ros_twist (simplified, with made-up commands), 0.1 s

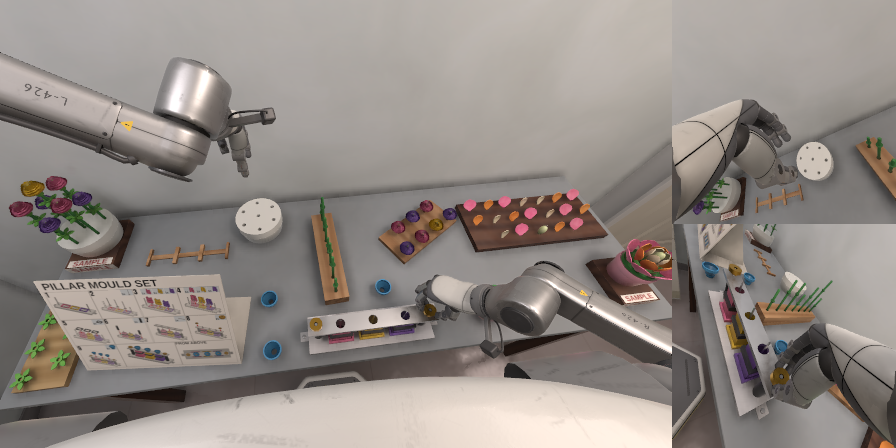R 307 -262 116, -1 1 -100, 74 67 0, 22, tips 15 31 134, 26 69 136, 7 68 136, -11 46 60. L 583 139 383, 0 0 -100, -98 -17 0, 40, tips 14 -23 134, 25 -79 136, 6 -79 135, -11 -43 71. Base. Head -6 55. Camera 125 -9 786, 56 -6 -82, -11 -99 0

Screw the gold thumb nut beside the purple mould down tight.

right_twist: {linear: {x: 0.006, y: 0.003, z: -0.001}, angular: {x: 0.00, y: 0.00, z: 0.00}}
right_gripper: {position: 0.007}
right_thumb: {thumb_x: 0.000, thumb_y: 0.000, thumb_z: 0.000}
right_index: {index_x: 0.000, index_y: 0.000, index_z: 0.000}
right_middle: {middle_x: -0.008, middle_y: -0.015, middle_z: -0.006}
right_ring: {ring_x: 0.000, ring_y: 0.000, ring_z: 0.000}
left_twist: {linear: {x: 0.005, y: 0.001, z: -0.003}, angular: {x: 0.00, y: 0.00, z: 0.00}}
left_gripper: {position: 0.040}
left_thumb: {thumb_x: 0.000, thumb_y: 0.000, thumb_z: 0.000}
left_index: {index_x: 0.000, index_y: 0.000, index_z: 0.000}
left_middle: {middle_x: 0.000, middle_y: 0.000, middle_z: 0.000}
left_ring: {ring_x: 0.000, ring_y: 0.000, ring_z: 0.000}
cmd_vel: {linear: {x: 0.000, y: 0.000}, angular: {z: 0.00}}
head: {pan: 0.00, tilt: 0.00}
